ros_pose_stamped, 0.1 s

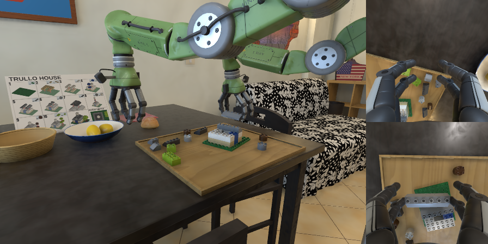R 458 -124 112, 2 -22 -98, -100 -5 -1, 109, tips 18 -63 147, 18 62 147, -18 54 146, -18 -53 146. L 479 332 152, 0 0 -100, 96 26 0, 45, tips 19 30 147, 18 -30 147, -18 -31 147, -18 30 147. Base. Camera -137 540 303, 80 -54 -26, -56 -83 -1
right_pose: {position: {x: 0.4578, y: -0.1244, z: 0.1120}, orientation: {x: 0.719, y: -0.686, z: 0.082, w: 0.073}}
right_gripper: {position: 0.1088}
right_thumb: {thumb_x: 0.0183, thumb_y: -0.0625, thumb_z: 0.1471}
right_index: {index_x: 0.0184, index_y: 0.0623, index_z: 0.1468}
right_middle: {middle_x: -0.0184, middle_y: 0.0540, middle_z: 0.1459}
right_ring: {ring_x: -0.0184, ring_y: -0.0531, ring_z: 0.1459}
left_pose: {position: {x: 0.4793, y: 0.3322, z: 0.1524}, orientation: {x: -0.607, y: -0.795, z: 0.000, w: 0.002}}
left_gripper: {position: 0.0446}
left_thumb: {thumb_x: 0.0188, thumb_y: 0.0301, thumb_z: 0.1469}
left_index: {index_x: 0.0184, index_y: -0.0305, index_z: 0.1465}
left_middle: {middle_x: -0.0184, middle_y: -0.0307, middle_z: 0.1468}
left_ring: {ring_x: -0.0184, ring_y: 0.0304, ring_z: 0.1469}
base: {forward: 0.0000, left: 0.0000, turn_left: 0.000}

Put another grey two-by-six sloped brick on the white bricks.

right_pose: {position: {x: 0.4386, y: -0.0761, z: 0.1179}, orientation: {x: 0.755, y: -0.647, z: 0.079, w: 0.071}}
right_gripper: {position: 0.1087}
right_thumb: {thumb_x: 0.0184, thumb_y: -0.0617, thumb_z: 0.1470}
right_index: {index_x: 0.0184, index_y: 0.0617, index_z: 0.1467}
right_middle: {middle_x: -0.0184, middle_y: 0.0428, middle_z: 0.1466}
right_ring: {ring_x: -0.0184, ring_y: -0.0418, ring_z: 0.1465}
left_pose: {position: {x: 0.4796, y: 0.3320, z: 0.1523}, orientation: {x: -0.607, y: -0.795, z: 0.000, w: 0.002}}
left_gripper: {position: 0.0444}
left_thumb: {thumb_x: 0.0188, thumb_y: 0.0303, thumb_z: 0.1470}
left_index: {index_x: 0.0184, index_y: -0.0302, index_z: 0.1470}
left_middle: {middle_x: -0.0184, middle_y: -0.0307, middle_z: 0.1472}
left_ring: {ring_x: -0.0184, ring_y: 0.0307, ring_z: 0.1469}
base: {forward: -0.0001, left: 0.0000, turn_left: 0.000}
